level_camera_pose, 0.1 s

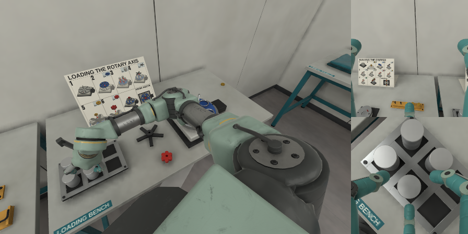R -342 556 283, -47 87 12, 62 24 74, 66, tips 0 -41 147, 36 21 146, -36 20 147. L -555 40 -55, -64 7 76, 67 -43 61, 142, tips 0 82 147, 71 -41 147, -71 -41 147. Base. Head -46 46. Camera 674, 0 72 70, 100 0 0
R414639321453587512562524574066t500500500i500500500m500500500 L361510236436507576567457561142t500500500i500500500m500500500 B500500500 E500500

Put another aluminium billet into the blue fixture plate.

R415645321453587512562524574057t500504500i496497500m504497500 E501500
